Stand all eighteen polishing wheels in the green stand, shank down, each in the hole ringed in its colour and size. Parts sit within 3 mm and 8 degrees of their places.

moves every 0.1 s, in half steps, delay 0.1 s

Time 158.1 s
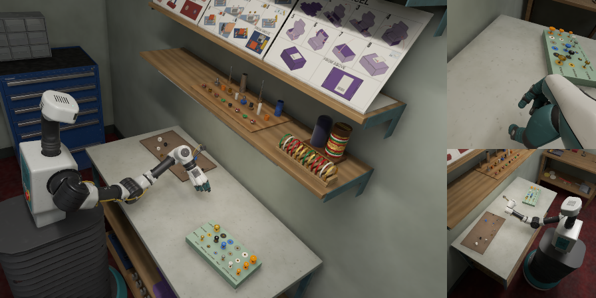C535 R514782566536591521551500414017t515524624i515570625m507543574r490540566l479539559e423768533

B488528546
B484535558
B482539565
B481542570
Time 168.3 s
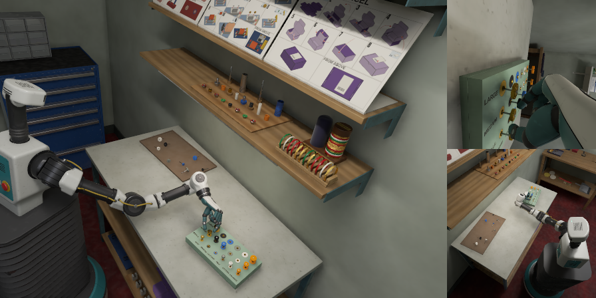C535 R521781500484564425597496476018t515524624i515570626m507544568r490541560l478540555e433765510

R461484622547476513500m499500505r500501503l500500502
R460490626550476514500m500499504r500500502
R460494624550476514500m500500502r500500502l501500501
R462496624552476514500m500500501l501500501
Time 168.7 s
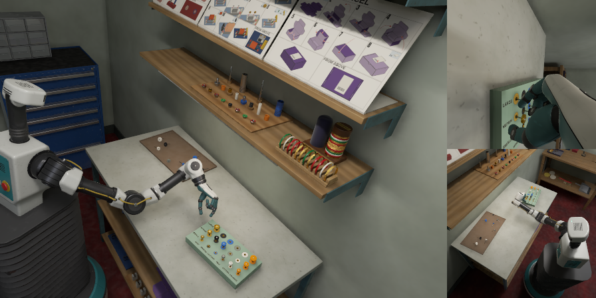C535 R514779524488583445599510493018t516524624i516570626m506543573r490541564l478540558e432766514

R463498622552476514500
R462498624552474514500t499500500r500499501l500499501
R462500624550474514500
R464502624549476512500
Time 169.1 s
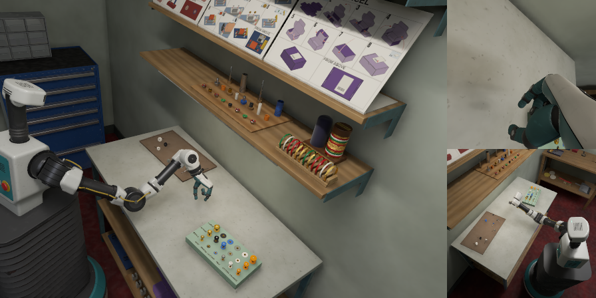C535 R507780549486595473597518515018t515524624i516570626m506544574r490541565l478539559e431766519

R464504624552476514500
R464504624552476514500
R465504621552476514500
R464506624552476514500
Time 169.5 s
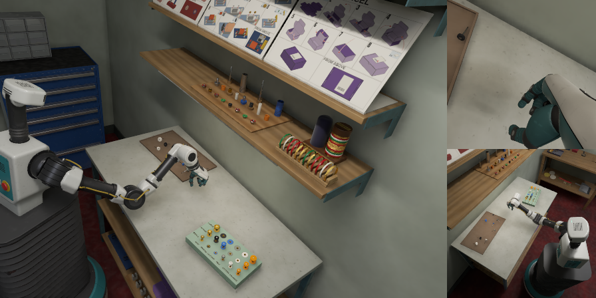C535 R500782574479598503591519537018t515524624i516570626m506544574r490540566l478539559e430767522

R466506623552476514500
R466508623552476514500
R466510625551476512500
R467512621549478512500
